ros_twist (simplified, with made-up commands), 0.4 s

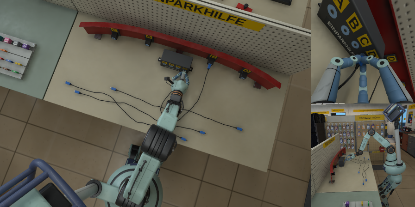R 635 -63 62, 89 -1 -45, 21 -87 44, 4, tips 0 -13 144, 3 1 144, -12 7 145. Base. Camera 275 -9 1193, 13 4 -99, 30 -95 0

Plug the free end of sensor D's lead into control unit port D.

twist: {linear: {x: -0.006, y: 0.000, z: 0.001}, angular: {x: 0.00, y: 0.00, z: 0.00}}
gripper: {position: 0.008}
thumb: {thumb_x: 0.005, thumb_y: -0.005, thumb_z: 0.008}
index: {index_x: -0.030, index_y: -0.018, index_z: -0.030}
middle: {middle_x: 0.004, middle_y: 0.019, middle_z: 0.007}
cmd_vel: {linear: {x: 0.000, y: 0.000}, angular: {z: 0.000}}
